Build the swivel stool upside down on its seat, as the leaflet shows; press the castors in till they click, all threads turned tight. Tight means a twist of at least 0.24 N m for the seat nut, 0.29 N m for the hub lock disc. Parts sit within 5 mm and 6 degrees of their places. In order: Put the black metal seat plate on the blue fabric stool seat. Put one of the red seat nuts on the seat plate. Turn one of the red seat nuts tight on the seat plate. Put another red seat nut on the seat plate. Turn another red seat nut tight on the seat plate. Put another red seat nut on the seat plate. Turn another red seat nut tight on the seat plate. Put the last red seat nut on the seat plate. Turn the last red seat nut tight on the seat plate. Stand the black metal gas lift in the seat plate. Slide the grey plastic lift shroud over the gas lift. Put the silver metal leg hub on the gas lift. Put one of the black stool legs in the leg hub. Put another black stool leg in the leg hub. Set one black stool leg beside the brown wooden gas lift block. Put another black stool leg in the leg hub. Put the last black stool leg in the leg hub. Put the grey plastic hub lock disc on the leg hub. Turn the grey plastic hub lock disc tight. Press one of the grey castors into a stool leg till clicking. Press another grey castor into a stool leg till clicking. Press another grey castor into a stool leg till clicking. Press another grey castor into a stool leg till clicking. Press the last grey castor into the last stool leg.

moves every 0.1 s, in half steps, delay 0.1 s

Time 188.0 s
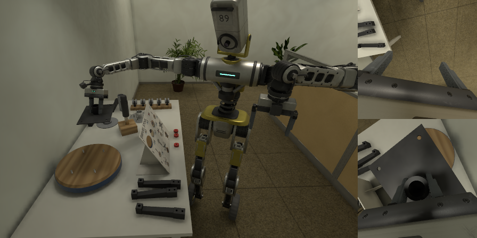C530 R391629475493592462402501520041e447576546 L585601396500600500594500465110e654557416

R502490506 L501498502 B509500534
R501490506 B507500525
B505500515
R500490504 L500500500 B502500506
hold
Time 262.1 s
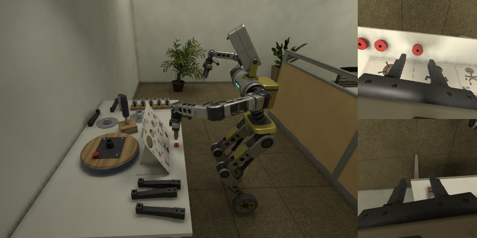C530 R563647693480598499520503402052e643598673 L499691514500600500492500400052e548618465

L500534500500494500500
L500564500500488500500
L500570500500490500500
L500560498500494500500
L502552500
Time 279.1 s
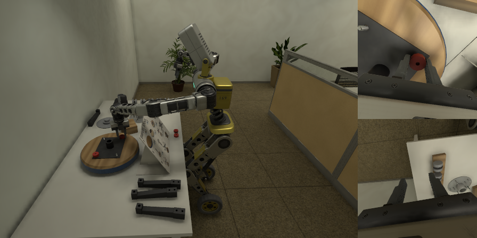C530 R496647693480598500516503401052e576598671 L408694514500600500591500541035e470622481

hold
L500500500500508500495
L500500500500544500500e499494502
L500500500500584500500
L500500500500602500500
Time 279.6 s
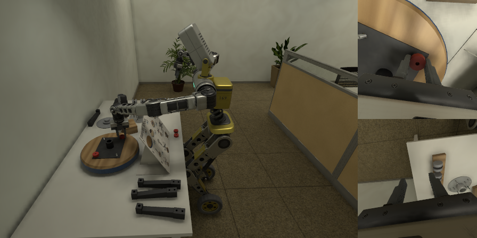C530 R496647693480598500516503401052e576598671 L408694514500600500598500518033e470621481

L500500500500606500500
L500500500500606500500e500500500
L500500500500606500500
L500500500500606500500
L500500500500606500500e500498500
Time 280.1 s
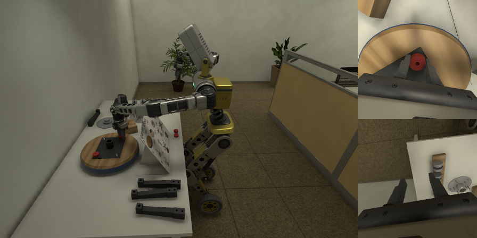C530 R496647693480598500516503401052e576598671 L408694514500600500569500427033e470622481

L500500500500606500500
L500500500500606500500
L500500500500608500500
L501500498500608500500e501496496
L501500498500606500500
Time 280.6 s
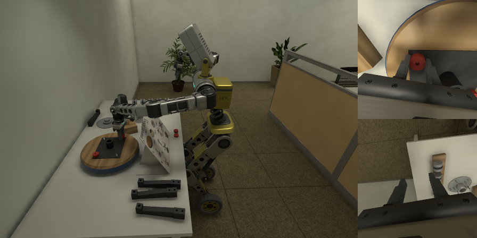C530 R496647693480598500516503401052e576598671 L408694514500600500475500403033e470623481

L501500498500606500500
L499500498500606500500
L499500498500606500500
L499500498500606500500e501498498
L499500498500606500500
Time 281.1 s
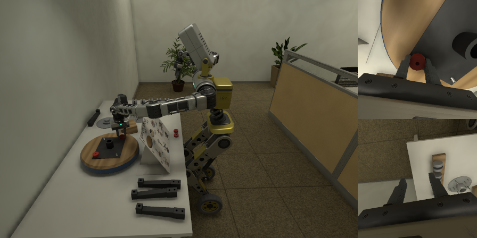C530 R496647693480598500516503401052e576598671 L408694514500600500405500470033e470623480

L499500498500606500500
L499500498500606500500
L499500498500606500500e500496500
L499500498500606500500
L499500498500606500500
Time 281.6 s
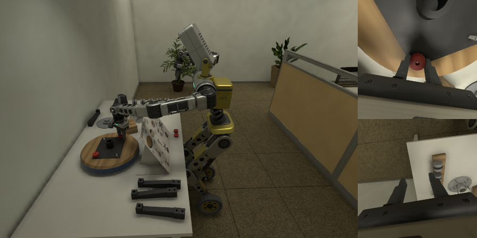C530 R496647693480598500516503401052e576598671 L408694514500600500423500564033e470623480

L499500498500606500500
L499500498500606500500e500498500
L499500498500598500500
L498500499498562501500
hold
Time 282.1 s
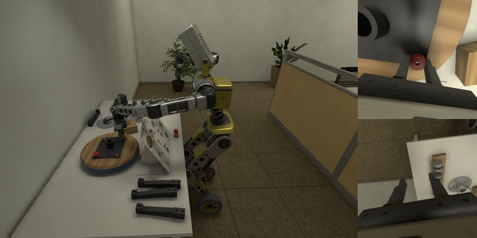C530 R496647693480598500516503401052e576598671 L408694514500600500506500600033e470623480

hold
L498500499500500500500
hold
hold
L498500499500498500512
hold
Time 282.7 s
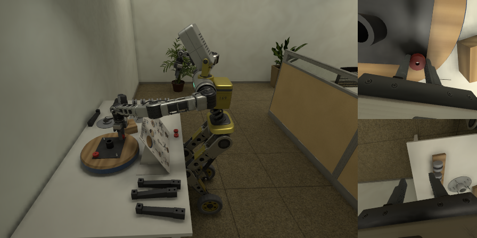C530 R496647693480598500516503401052e576598671 L408694514500600500511500599033e470624480

hold
hold
L502500501500492500500
L501500502500456500500
L500500500500418500500
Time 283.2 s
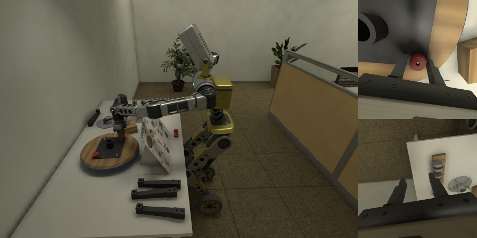C530 R496647693480598500516503401052e576598671 L408694513500600500503500600045e470624480

L500500500500400500500e497494503
L500500500500398500500
L500500500500398500500
L502502499500396500500
L500500500500396500500e498496501
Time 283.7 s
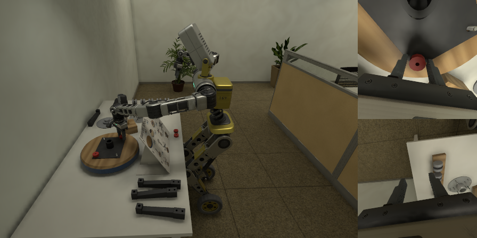C530 R496647693480598500516503401052e576598671 L408694513500600500421500562045e470623480

L500500500500396500500
L500498500500396500500
L500500500499396498500
L500500500499396498500e501496504
L500500500500398500500
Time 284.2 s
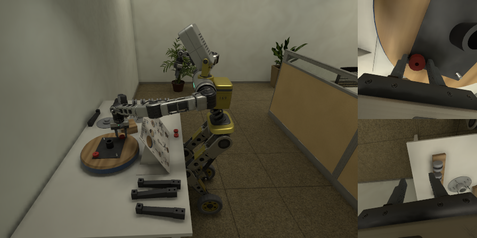C530 R496647693480598500516503401052e576598671 L408694514500600500405500468045e470623480

L500500500500398500500
L500500500500396500500
L500500500500396500500e500494500
L500500500500396500500
L500500500500396500500
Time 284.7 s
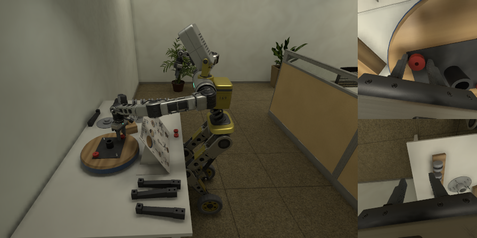C530 R496647693480598500516503401052e576598671 L408694513500600500473500404045e470623480

L500500500500398500500
L500500500500398500500e499494502
L500500500500396500500
L500500500500396500500
L500500500500396500500
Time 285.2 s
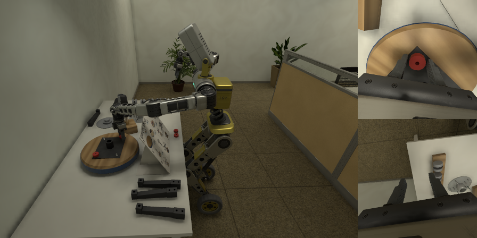C530 R496647693480598500516503401052e576598671 L408694513500600500565500424045e470622481

L500500500500396500500e500496500
L500500500500396500500
L501500502500398500500
L500500500500398500500
L500500500500396500500e500492500
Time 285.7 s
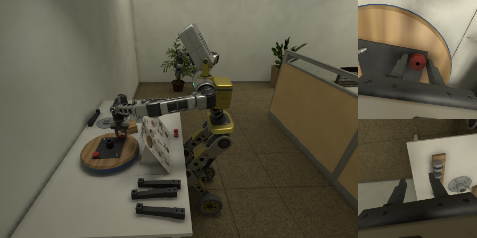C530 R496647693480598500516503401052e576598671 L408694514500600500599500512045e470622481

L500500500500402500500
L500498500500440500500
L500500500500480500500
hold
hold
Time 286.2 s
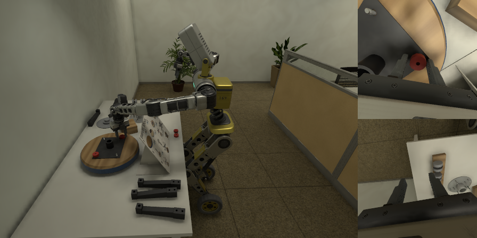C530 R496647693480598500516503401052e576598671 L408694513500600500577500563045e470621481

L502502499500500500495
hold
L500500500500500500495
hold
L500500500500500500495
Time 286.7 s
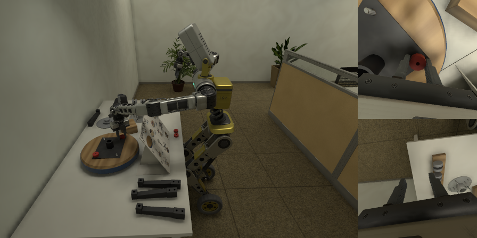C530 R496647693480598500516503401052e576598671 L408694513500600500577500563035e470621481

L500500500
L499500498500508500500
L499500498498544501495
L500500500498582501500
L500500500500600500500
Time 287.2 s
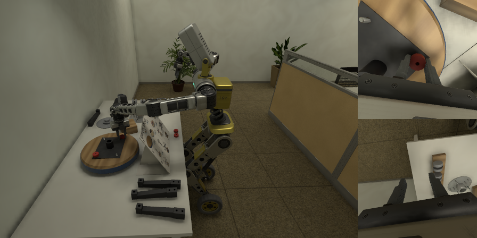C530 R496647693480598500516503401052e576598671 L408694514500600500590500544033e470621481

L500500500500604500500e500498500
L500500500500604500500
L500500500500604500500
L500500500500604500500
L500500500500602500500e500498500
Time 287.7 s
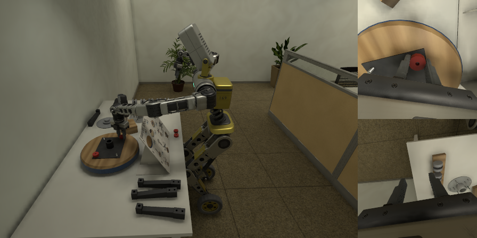C530 R496647693480598500516503401052e576598671 L408694514500600500587500450033e470622481

L500500500500602500500
L500500500500604500500
L500500500500604500500
L500500500500604500500e500498500
L501500498500604500500
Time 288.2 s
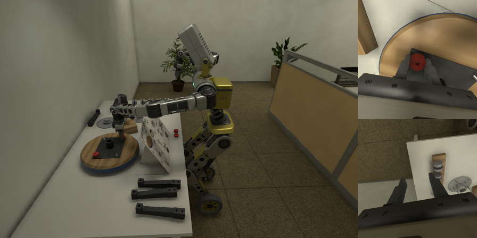C530 R496647693480598500516503401052e576598671 L408694514500600500507500400033e470623480

L501500498500604500500
L501500498500604500500
L499500498500602500500e500498500
L499500498500602500500
L499500498500604500500
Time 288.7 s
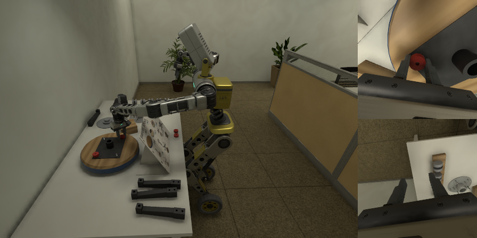C530 R496647693480598500516503401052e576598671 L408694514500600500421500438033e470623480

L499500498500604500500
L499500498500604500500e501498498
L499500498500604500500
L499500498500602500500
L499500498500602500500
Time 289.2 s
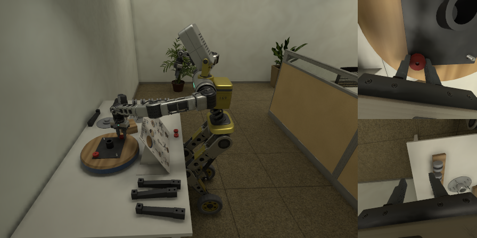C530 R496647693480598500516503401052e576598671 L408694514500600500405500532033e470623480

L499500498500604500500e499496502
L499500498500604500500
L499500498500604500500
L499500498500604500500
L499500498500596500500
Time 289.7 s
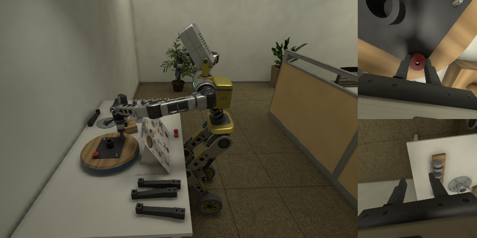C530 R496647693480598500516503401052e576598671 L408694514500600500474500596033e470624480

L498500499500560500500
hold
hold
hold
L498500499500500500512
hold
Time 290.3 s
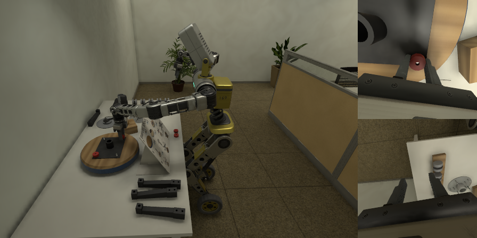C530 R496647693479598500516503401052e576598671 L408694514500600500510500600033e470624480

hold
hold
L502500501500476500500e496492501
L502500501500434500500
L500498500500406500500
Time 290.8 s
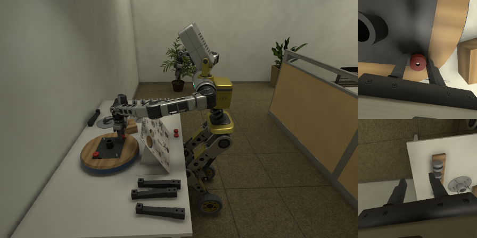C530 R496647693480598500516504401052e576598671 L408695513500600500503500600045e470624480

L500500500500398500500
L500502500500396500500e500496500
L500500500500396500500
L500498500500396500500
L501500502500396500500
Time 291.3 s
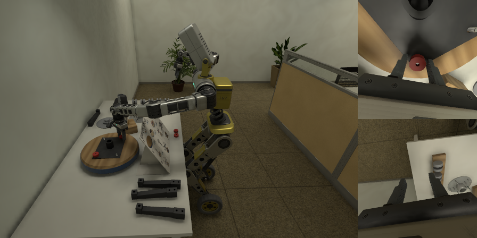C530 R496647693480598500516503401052e576598671 L408694513500600500421500561045e470623480

L500500500500398500500e497496503
L500500500500398500500
L500500500500396500500
L500502500500396500500
L499500498500396500500e500496500
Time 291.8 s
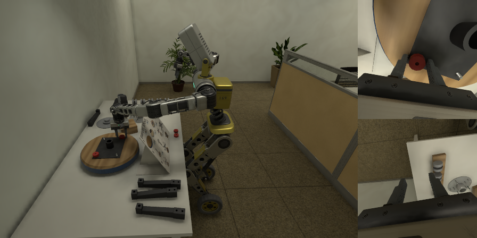C530 R496647693480598500516503401052e576598671 L408694514500600500405500468045e470623480

L500500500500396500500
L500500500500396500500
L500500500502398499500
L500500500502398499500e500494500
L500500500500396500500
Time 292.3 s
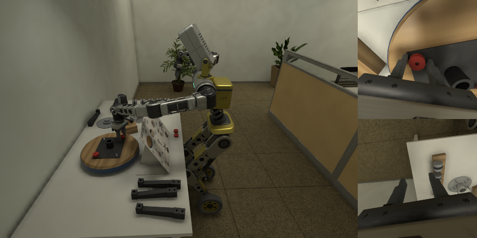C530 R496647693480598500516503401052e576598671 L408694514500600500474500404045e470623480

L500498500500396500500
L500500500500396500500
L500500500500396500500e500496500
L501500502500398500500
L500500500500398500500
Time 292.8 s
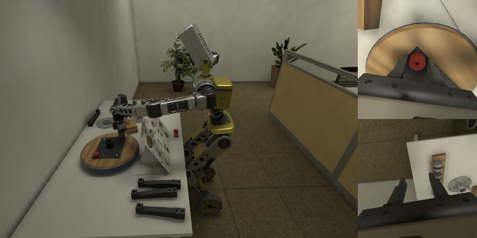C530 R496647693480598500516504401052e576598671 L408695513500600500566500425045e470622480

L500500500500396500500
L500500500500396500500e499494502
L500500500500396500500
L500500500500396500500
L500500500500396500500
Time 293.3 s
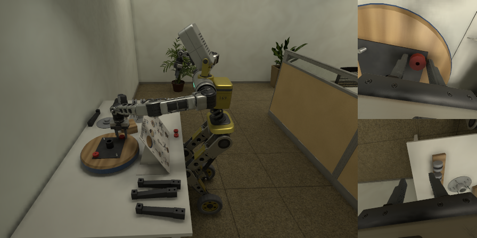C530 R496647693480598500516503401052e576598671 L408694513500600500599500513045e470622481

L500500500500420500500
L500500500500462500500
Le499492502
hold
hold
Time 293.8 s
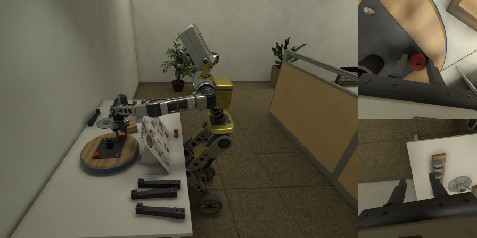C530 R496647693480598500516503401052e576598671 L408695513500600500577500564045e470622481

hold
L500500500500500500495
hold
L500500500500500500495
hold
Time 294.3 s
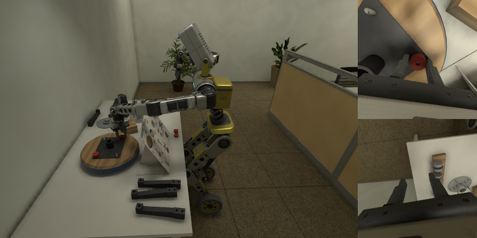C530 R496647693480598500516503401052e576598671 L408694513500600500577500564040e469621481

L500500500500500500495
hold
L499500498500500500495
hold
L499500498500524500500
L499500498500566500500
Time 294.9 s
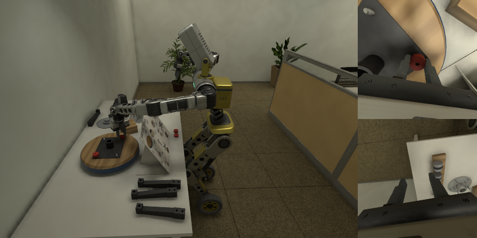C530 R496647693480598500516503401052e576598671 L408694514500600500577500564033e469621481

L499500498500594500500
L499500498500602500500
L499500498500602500500e501500498
L499500498500604500500
L499500498500604500500
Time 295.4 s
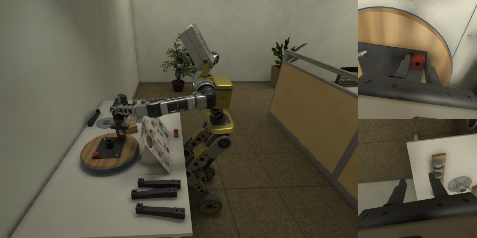C530 R496647693480598500516503401052e576598671 L408694514500600500599500488033e470622481

L499500498500604500500e500498500
L499500498500604500500
L499500498500602500500
L499500498500602500500
L499500498500604500500e499498498
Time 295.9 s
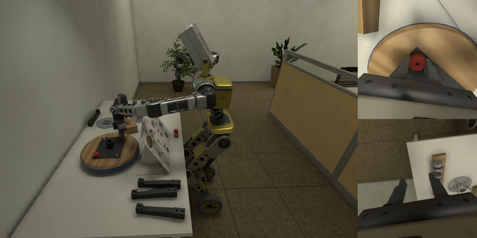C530 R496647693480598500516503401052e576598671 L408694514500600500545500411033e470623481

L499500498500604500500
L499500498500604500500
L499500498500604500500
L499500498500604500500e500498500
L499500498500604500500
